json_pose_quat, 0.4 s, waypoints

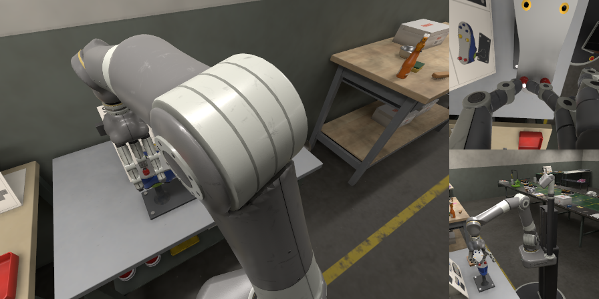R 493 277 218, -1 0 -100, -96 -29 0, 5, tips 0 -15 175, 30 103 173, 0 13 177, -30 95 176. Base. Head -14 46. Camera 18 137 694, 68 -17 -72, -24 -97 0
{"arm": {"position": [0.493, 0.277, 0.218], "rotation": [0.001, 0.804, -0.595, -0.002], "gripper": 0.005, "thumb": [0.000, -0.015, 0.175], "index": [0.030, 0.103, 0.173], "middle": [0.000, 0.013, 0.177], "ring": [-0.030, 0.095, 0.176]}, "base": [0.000, 0.000, 0.000], "head": [-0.245, 0.800]}

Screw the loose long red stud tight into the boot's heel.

{"arm": {"position": [0.494, 0.276, 0.221], "rotation": [0.001, 0.796, -0.605, -0.002], "gripper": 0.000, "thumb": [0.000, -0.011, 0.173], "index": [0.030, 0.104, 0.173], "middle": [0.000, 0.006, 0.174]}}
